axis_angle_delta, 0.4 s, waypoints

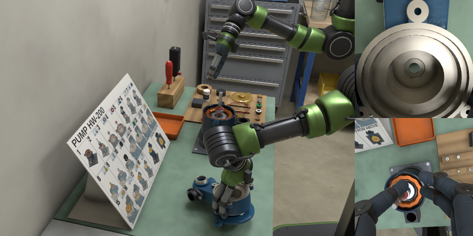R 524 -229 242, 31 -1 -95, -40 -91 -12, 14, tips 0 -16 145, 12 15 146, -12 15 147. L 530 195 48, -1 1 -100, -79 -61 0, 85, tips 0 55 145, 12 -49 147, -12 -47 146. Base. Camera 756 869 740, -9 -85 -52, -100 9 2

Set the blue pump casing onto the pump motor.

right position: 0.4 -7.3 -13.1; rotation: 0.43 0.90 0.09 22.8; gripper: 1.3; thumb: 0.0 -0.1 0.0; index: 0.0 0.0 0.0; middle: 0.0 0.0 0.0
left position: -0.7 -10.1 8.8; rotation: -0.39 -0.31 0.87 9.2; gripper: 7.1; thumb: 0.0 -2.6 -0.1; index: 0.0 2.3 -0.2; middle: 0.0 1.8 -0.1
base: 0.0 0.0 0.0
